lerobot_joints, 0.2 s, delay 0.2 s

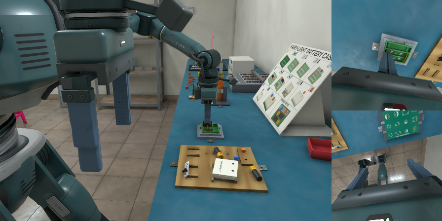R joints -19 130 28 129 123 -70 50, 331 -252 1045, 0 0 -100, 0 -100 0, 110. L joints 97 55 -120 92 -87 66 -145, 478 329 842, 1 0 -100, -1 -100 0, 1. Torso joints 381. Base. Camera 432 -526 1172, -11 94 -33, 99 11 -2
{"right_j1.pos": -19.2, "right_j2.pos": 130.2, "right_j3.pos": 28.2, "right_j4.pos": 129.1, "right_j5.pos": 122.5, "right_j6.pos": -69.9, "right_j7.pos": 49.9, "right_grip.pos": 100, "left_j1.pos": 97.2, "left_j2.pos": 55.1, "left_j3.pos": -119.7, "left_j4.pos": 92.5, "left_j5.pos": -86.7, "left_j6.pos": 65.7, "left_j7.pos": -144.8, "left_grip.pos": 1, "t1.pos": 381.3, "forward.pos": 0.0, "left.pos": 0.0, "turn_left.pos": 0.0}

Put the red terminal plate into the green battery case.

{"right_j1.pos": -19.3, "right_j2.pos": 130.2, "right_j3.pos": 28.3, "right_j4.pos": 129.0, "right_j5.pos": 122.6, "right_j6.pos": -69.9, "right_j7.pos": 49.9, "right_grip.pos": 100, "left_j1.pos": 96.0, "left_j2.pos": 54.7, "left_j3.pos": -119.9, "left_j4.pos": 92.0, "left_j5.pos": -87.2, "left_j6.pos": 64.6, "left_j7.pos": -144.7, "left_grip.pos": 0, "t1.pos": 381.2, "forward.pos": -0.1, "left.pos": 0.2, "turn_left.pos": 0.0}
